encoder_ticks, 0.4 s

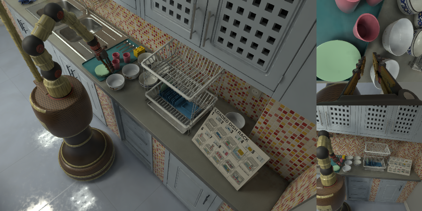R joints -16 -9 63 98 132 -34 33, 466 4 68, 17 -39 -91, 39 -82 42, 24. Torso joints 267. Base. Camera -260 -1282 1424, 43 44 -79, 71 -70 0
1865,1949,2762,3164,3546,1657,2425,24,267,0,0,2048

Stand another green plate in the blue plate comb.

1823,1951,2770,3164,3553,1652,2463,24,267,0,0,2048
